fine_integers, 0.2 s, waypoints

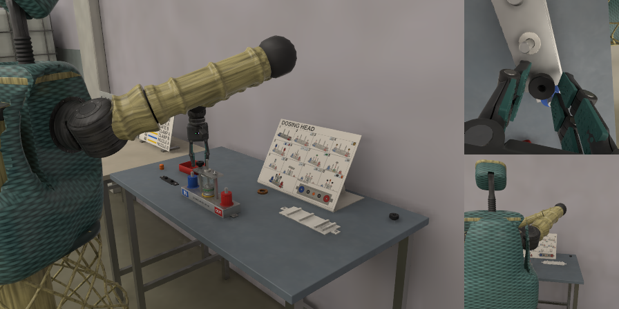R 597 -177 167, 0 -1 -100, -55 83 0, 39. Base. Camera -678 -1042 668, 83 47 -30, 48 -88 -4
59663,-17685,16722,9038,-30036,65,3860,0,0,0

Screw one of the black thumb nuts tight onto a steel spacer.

59596,-17687,16693,8907,-30074,56,2361,1,0,2
